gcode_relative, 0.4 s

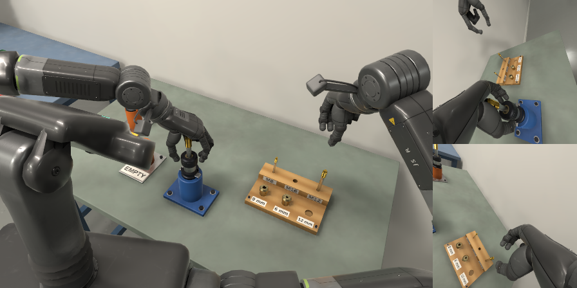R 431 -385 274, 0 1 -100, 100 9 0, 32, tips 15 23 124, 24 70 125, 6 70 126, -10 40 66, -22 39 59. L 430 -77 158, -1 1 -100, -25 97 1, 45, tips 15 -16 124, 24 -77 125, 6 -77 125, -10 -40 64, -22 -39 58. Camera -98 -203 710, 72 8 -69, 13 -99 2

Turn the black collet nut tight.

T1 G91 G1 X-0.4 Y-0.3 Z0.0 A0.0 B0.0 C0.0 S31.9
T2 G91 G1 X-0.6 Y-1.1 Z-0.6 A0.4 B-0.4 C38.6 S46.0
